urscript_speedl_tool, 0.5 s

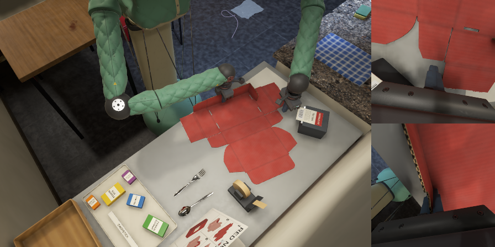R 137 1133 809, 1 100 0, 39 0 -92, 3. L 439 1123 728, -1 100 0, -32 -1 95, 0. Base. Camera 1151, -5 86 51, 100 5 0

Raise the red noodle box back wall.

speedl(in_tool([0.000, 0.000, 0.000, 0.00, 0.00, 0.00]), a=5) # right
rq_move(254) # right
speedl(in_tool([0.026, -0.003, 0.025, -0.01, -0.01, 0.00]), a=5) # left
rq_move(255) # left
set_base([0.000, 0.000, 0.002])
